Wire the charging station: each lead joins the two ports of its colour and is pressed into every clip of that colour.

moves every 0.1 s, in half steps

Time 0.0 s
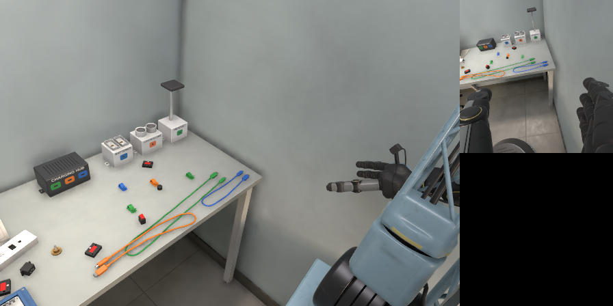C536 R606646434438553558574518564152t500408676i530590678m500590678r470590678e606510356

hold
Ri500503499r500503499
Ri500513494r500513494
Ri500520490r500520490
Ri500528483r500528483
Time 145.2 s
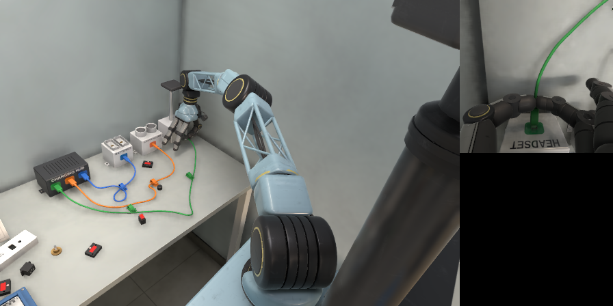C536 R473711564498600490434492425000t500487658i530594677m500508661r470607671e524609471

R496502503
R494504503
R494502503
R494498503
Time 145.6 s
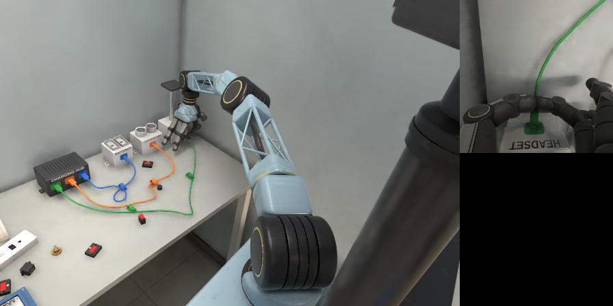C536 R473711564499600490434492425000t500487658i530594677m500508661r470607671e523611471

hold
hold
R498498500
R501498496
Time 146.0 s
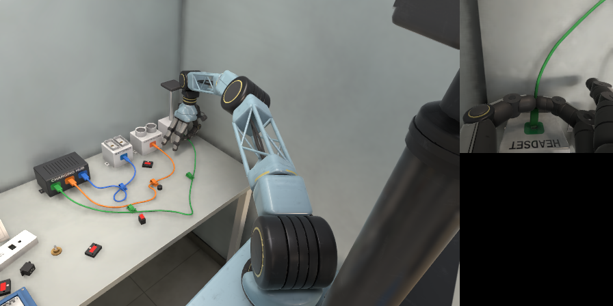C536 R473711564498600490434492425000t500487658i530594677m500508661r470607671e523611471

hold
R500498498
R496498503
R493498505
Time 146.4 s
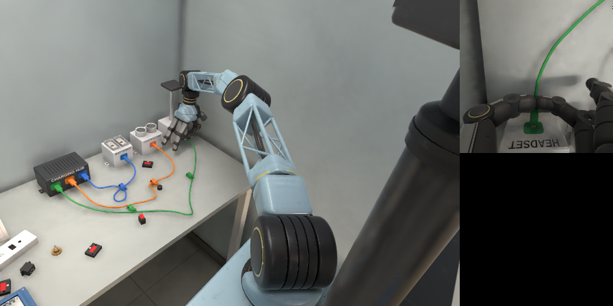C536 R473711564499600490434492425000t500487658i530594677m500508661r470607671e523610471

hold
hold
hold
R493492505
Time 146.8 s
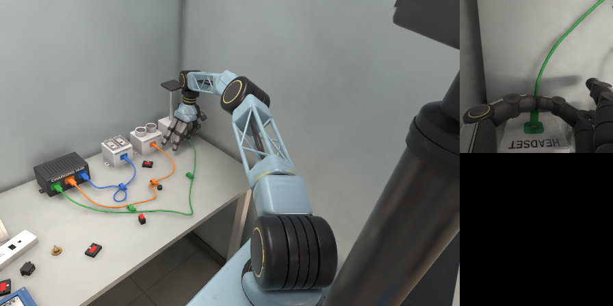C536 R473711564499600490434492426000t500487658i530594677m500508661r470607671e523611471

R491488510
R488488512
R488492510
R487494508
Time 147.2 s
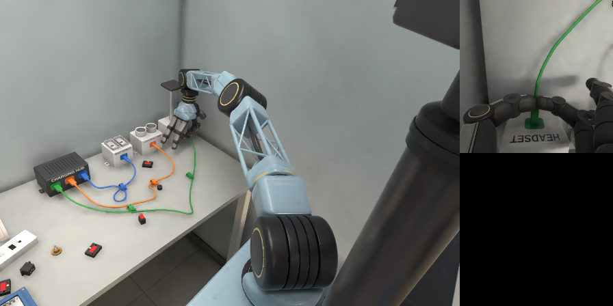C536 R472710565499599490434492426000t500487658i530594677m500508661r470607671e521613471

R491494506
hold
hold
R496496501
R501496496
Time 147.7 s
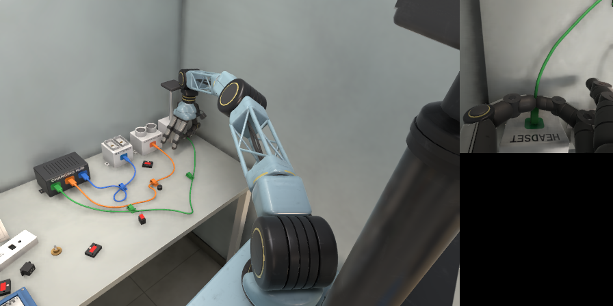C536 R472710565499599490434492426000t500487658i530594677m500508661r470607671e521612471

hold
R502496498
hold
R504498499
Rt500515490i500501500m500476483
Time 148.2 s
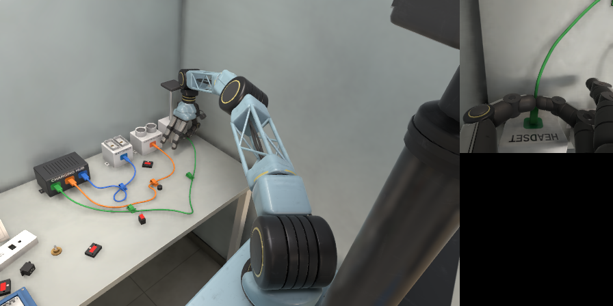C536 R472710565499600490434492425000t500487658i530594677m500508661r470607671e522611471

Rt500510493i500508496m500484488r500505496
Rt500500498i500519490m500498496r500510493
Rt500493500i500528482m500509499r500517486
Rt500492501i500521485m500511500r500517487
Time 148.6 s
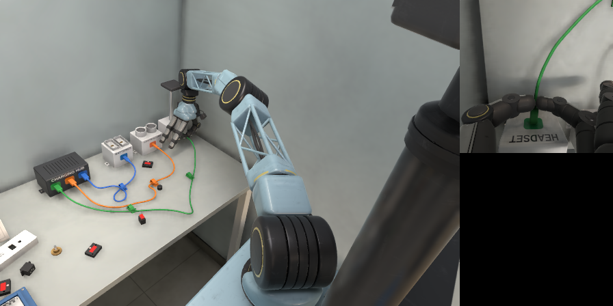C536 R472710564499600490434492425003t500484658i530617664m500511659r470616665e522611471

R500498500t500493501i500512490m500511501
Rt500496500m500505501
Rt500499499i500505496m500501500
hold
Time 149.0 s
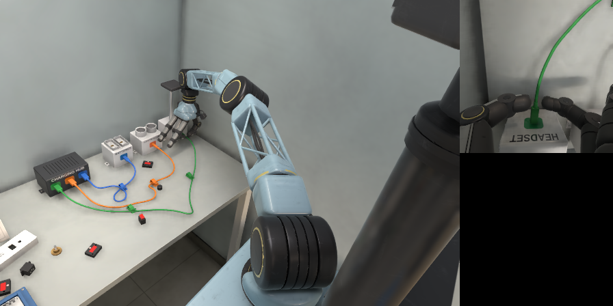C536 R472710565498600490434492425016t500480658i530623658m500518660r470624657e522611471

R502496498i500502498
R502492498
R505482495
R511476490
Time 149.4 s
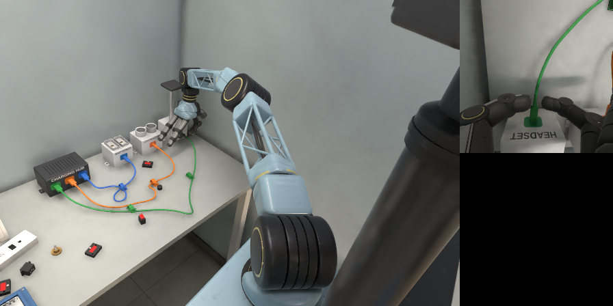C536 R473708564499600490434492425015t500480657i530625657m500518660r470625657e523609471

R523468480e542450499
R534464472
R541464465
R538466463
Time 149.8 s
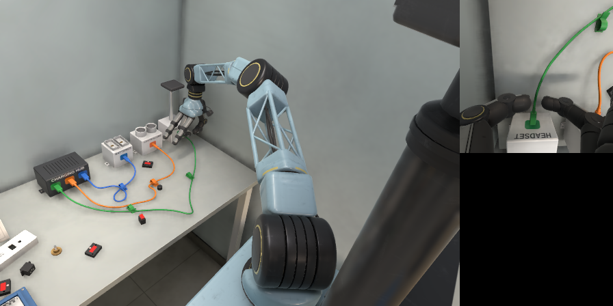C536 R480701558499600491434492425015t500480657i530625657m500518660r470625657e533596469

R530474471
R521482482
R511494492
R502496498498500500500
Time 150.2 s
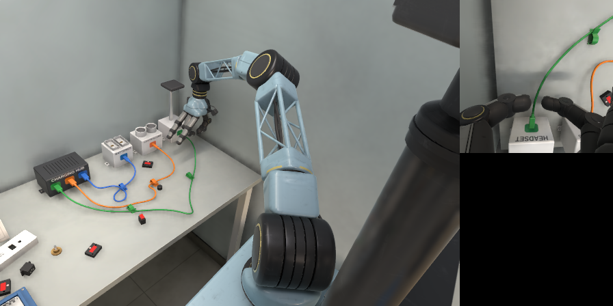C536 R483698554498600491434492425015t500480657i530625657m500518660r470625657e539588467

hold
hold
R501500496504496501500t500498501m500501500
R501500492509494503500
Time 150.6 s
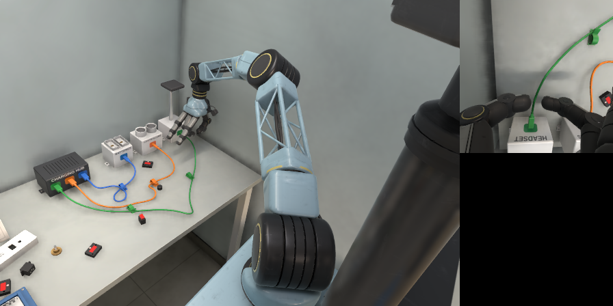C536 R483698554498600492435493424016t500479658i530625657m500519660r470625657e539587467

R501498484517488505500t500499500
R502498475525482506500
R505494467529476505500
R502494461527474504500
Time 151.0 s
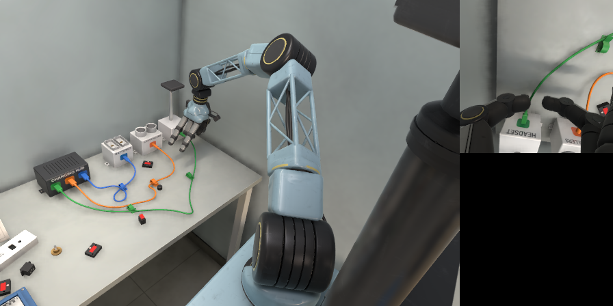C536 R484697549495599509446505416017t500479658i530625657m500519660r470625657e546574462

R501498459525472502500
R503498459524470500500
R505496457522468498500
R501496457522466496500
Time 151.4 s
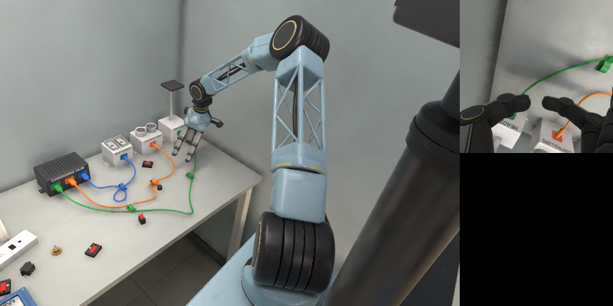C536 R484697541492597524466520408017t500479658i530625657m500519660r470625657e549561455

R501498457519466495500
R501498455519466493500e490454467
R504496453517466491500e485456468
R504498453514466489500
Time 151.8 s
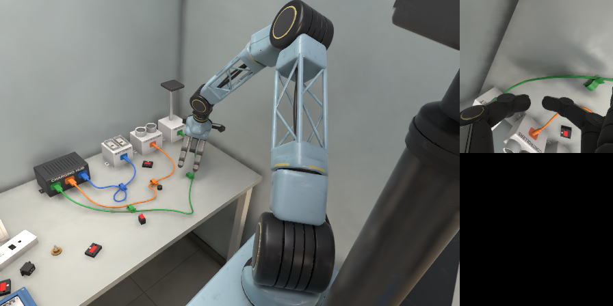C536 R484696532490593535491534406017t500479658i530625657m500519660r470625657e547551448

R503496455512466488500
R502498453510466488500
R502498453506464487500
R502502453504464485500
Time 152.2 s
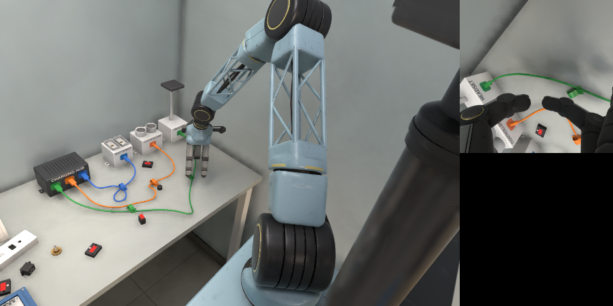C536 R485696522489592538518540410017t500479658i530625657m500519660r470625657e541543442

R503504455501464484500
R503506455499466484500
R503506455495466485500
R503512457491466485500
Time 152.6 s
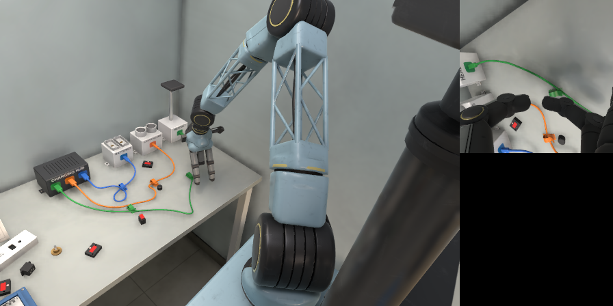C536 R485697513490593535544536418017t500479658i530625657m500519660r470625657e542541440

R503516457489464486500
R501520459488466486500
R500524462484466487500
R500530464482468487500
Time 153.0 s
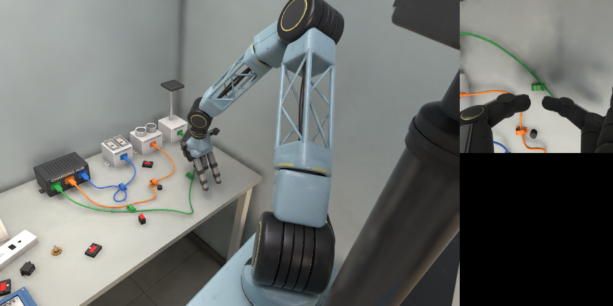C536 R486702505493597523567522429017t500479658i530625657m500519660r470625657e550545443

R502536465480468487500
R500540464480468487500e535556541
R501540469478472489500
R502538473478476491500
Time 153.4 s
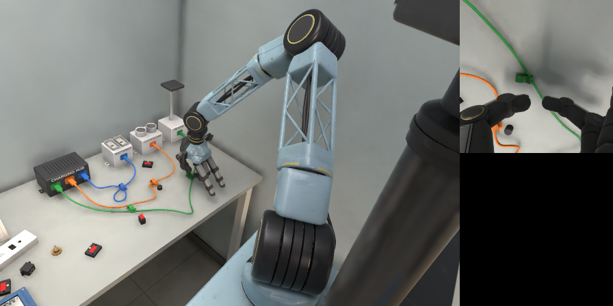C536 R486710497498600508582506442017t500479658i530625657m500519660r470625657e557556451

R501526480483482493500
R498516486487488496500
R499506494494494499500
hold
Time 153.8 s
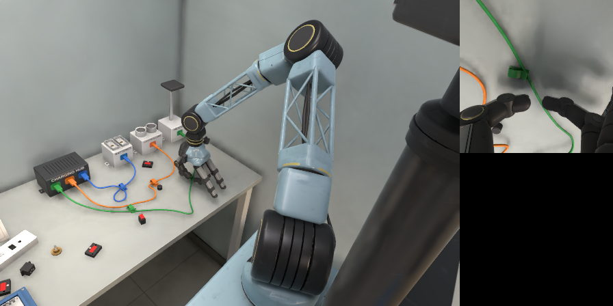C536 R486713495500600500586500449017t500479658i530625657m500519660r470625657e559563455

hold
R500500498
R500502500
R498506502
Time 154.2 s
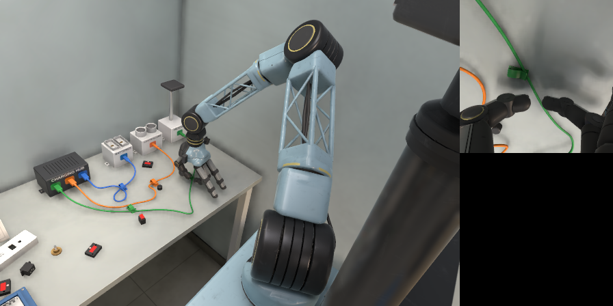C536 R486713495500600500586500449017t500479658i530625657m500519660r470625657e559563455

R499514504
R499522504
R500526502
R498522502
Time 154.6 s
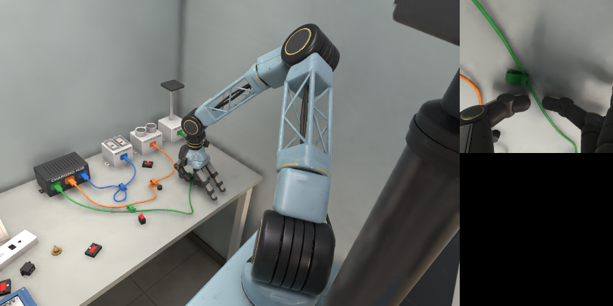C536 R486718495500600500586500449017t500479658i530625657m500519660r470625657e558566457

R498516502
R500510500
R502506500
hold
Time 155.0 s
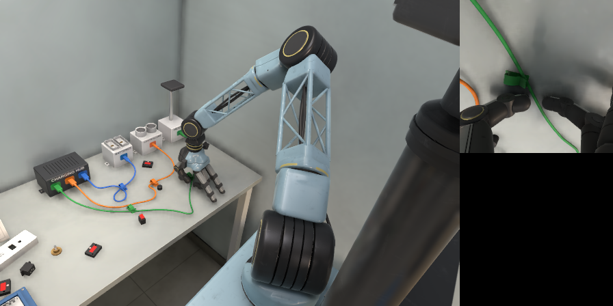C536 R486720496500600500586500449017t500479658i530625657m500519660r470625657e557567458

hold
Rt500504500m500496500
Rt500505500m500495500
Rt500505500m500495500
Rt500504500m500495500
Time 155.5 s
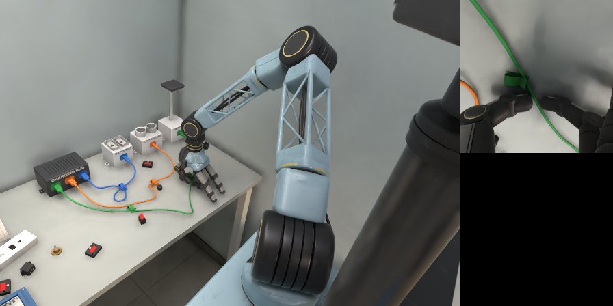C536 R486720496500600500586500449009t500483658i530625657m500515660r470625657e557567458

Rt500503500m500495500
Rt500503500m500495500
Rt500504500m500495500
Rt500504500m500494500
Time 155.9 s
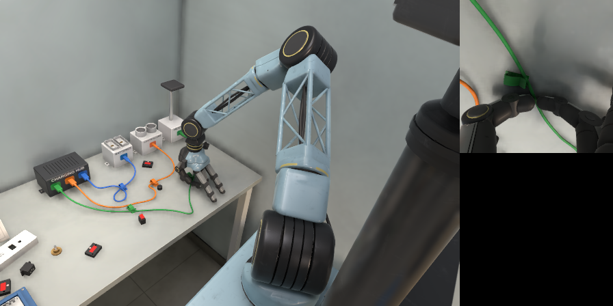C536 R486720496500600500586500449000t500486658i530625657m500510661r470625657e557567458

Rt500505499m500494499
Rt500505499m500493499
Rt500502498i500498501m500496497r500498501
Rt500502498i500495504m500495497r500495504
Ri500494505r500494505
hold
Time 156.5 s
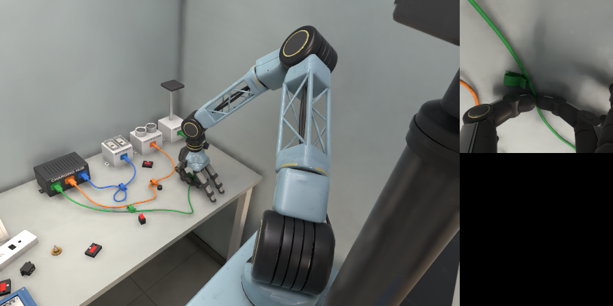C536 R486720496500600500586500449000t500487659i530620660m500509661r470621660e557567458

Ri500496503r500496504
Ri500497502
Ri500497502r500497502
R498502500500500498500r500501499
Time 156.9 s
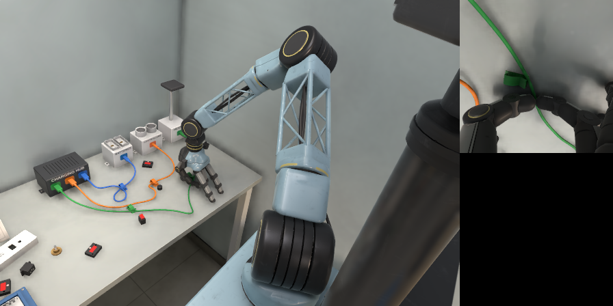C536 R486720496500600500586500449000t500486659i530617663m500509661r470618663e557567458

R499502504497502496500i500499501
R496500511495504495500r500499501
R492500515495504493500i500501500m500496498r500499501
R485498519497504492500r500499500
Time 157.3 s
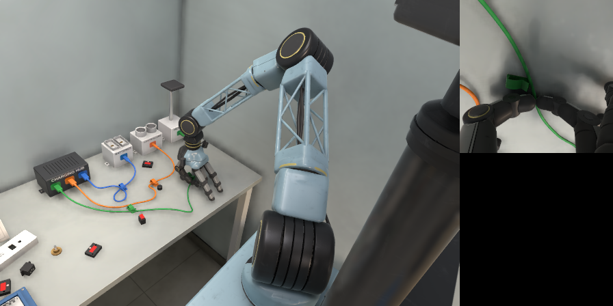C536 R485720498504600497585495447000t500487658i530617663m500509661r470618663e555570459

R481498517i500501499r500501499
R479500518r500501499
R478500516
R478500516
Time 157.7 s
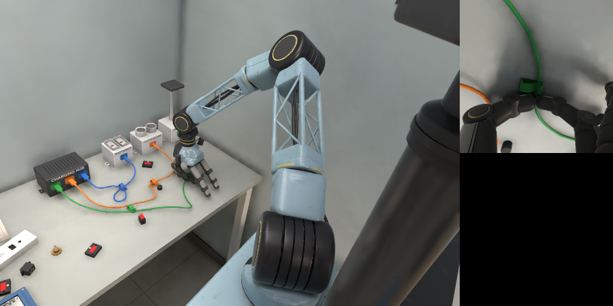C536 R481720501506600496584493446000t500487658i530618663m500509661r470618662e551572461

R478500514
R478498514t500502499
R478500512i500501500
R481500509
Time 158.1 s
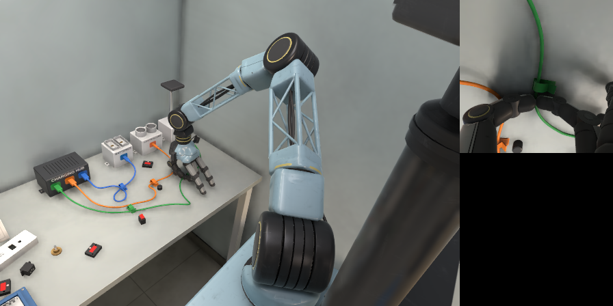C536 R477719504506600496584493446000t500487658i530619662m500509661r470618662e548574462

R488500504
R494500501i500502498
Ri500502498
hold
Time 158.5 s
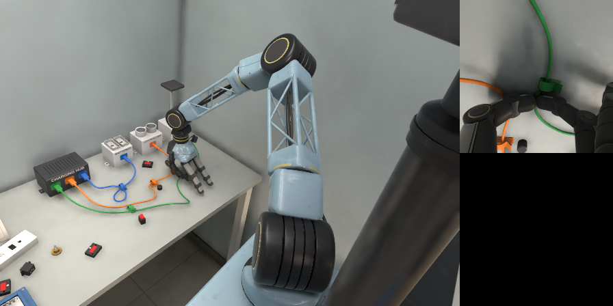C536 R475720505506600496584493446000t500487658i530619662m500509661r470618662e546575462

hold
Ri500505496
Rt500500499m500499498r500502499
Rt500495500m500506499r500504496
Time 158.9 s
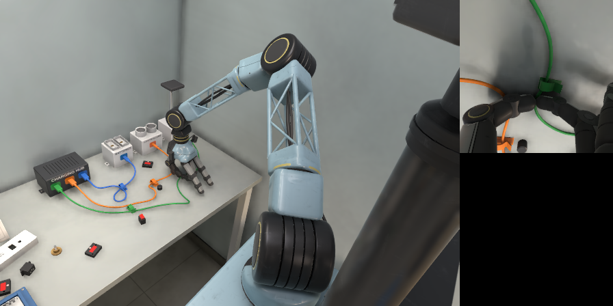C536 R475720505506600496584493446000t500487658i530621661m500509661r470620661e546575462

Rt500492500i500505496m500509499r500505495
Rm500509499r500505496
Rt500495500m500507500
Rt500497500
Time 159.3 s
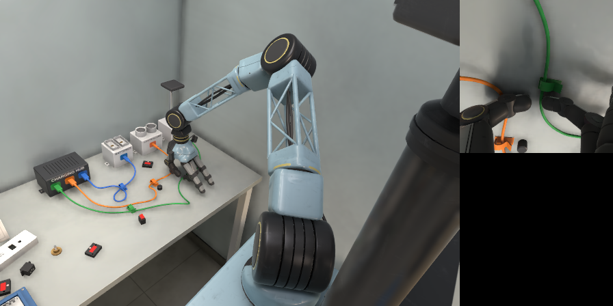C536 R475720505506600496584493446017t500480658i530624657m500519660r470625656e546575462

Rm500501500
R500498500m500499500
R500496500
R500490500e508500499
R499478494500500502500
